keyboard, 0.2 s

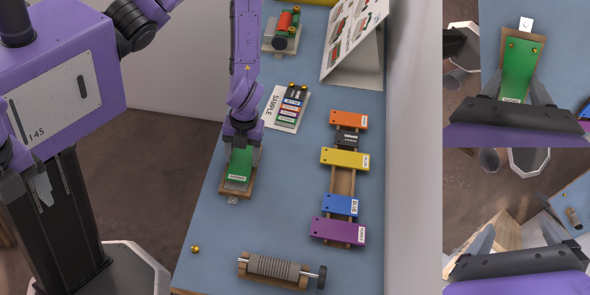R -305 626 473, 0 100 0, 67 0 74, 94. L 54 976 923, 0 100 0, 97 0 -22, 57. Base. Camera 1018, 0 71 70, 100 0 0

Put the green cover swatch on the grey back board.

L> f5 x10
